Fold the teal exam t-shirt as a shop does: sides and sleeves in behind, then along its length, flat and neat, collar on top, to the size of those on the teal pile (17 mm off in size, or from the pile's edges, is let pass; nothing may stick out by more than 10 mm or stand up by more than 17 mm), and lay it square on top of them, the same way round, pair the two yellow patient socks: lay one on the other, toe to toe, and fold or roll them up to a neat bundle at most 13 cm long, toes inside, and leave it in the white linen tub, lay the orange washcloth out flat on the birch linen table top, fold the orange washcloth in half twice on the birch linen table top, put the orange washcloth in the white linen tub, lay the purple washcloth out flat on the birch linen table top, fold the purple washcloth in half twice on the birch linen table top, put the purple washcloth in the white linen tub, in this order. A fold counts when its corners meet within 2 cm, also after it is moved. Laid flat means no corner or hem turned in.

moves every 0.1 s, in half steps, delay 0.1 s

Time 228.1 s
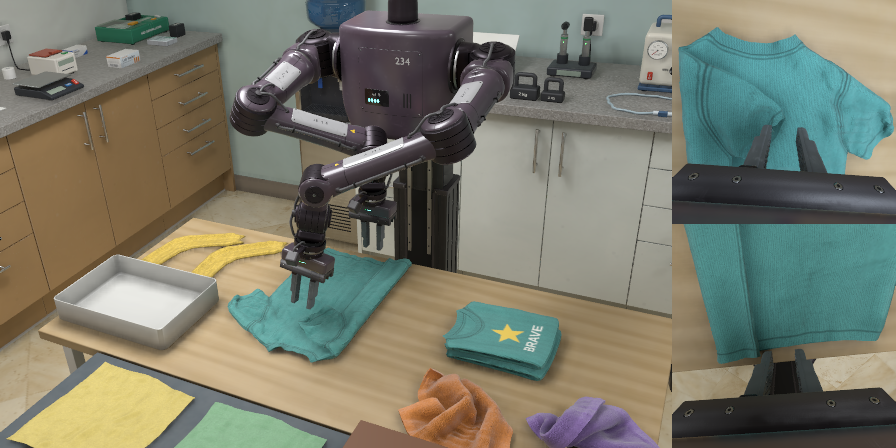C528 R509734653499600500411499546027e446636642 L470733590483598495413487547030e548636591

R434482526496500489500 L556476501501498494500e541476481
R434484521496500489500 L557476505501498494500
R436486516494500489500 L553480512502500495500
R439486510494500489500e410494637 L551486518502500495500
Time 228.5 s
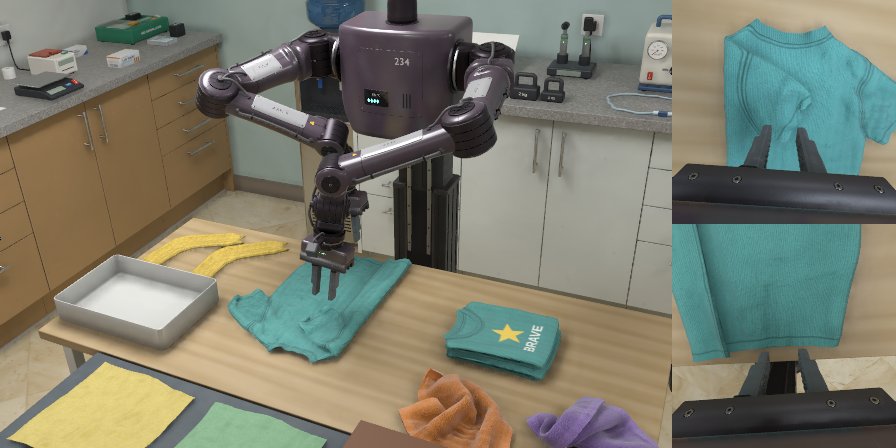C528 R494731658508600496412509546034e424630659 L482728590487599496412490547030e558631586

R437488503495500491500e427508647 L545492526502500495500
R435490500e453502623 L540494537502500495500
R429492493501498503500e475484583 L540498548502500495500
R424492484503498508500 L540500553502500495500
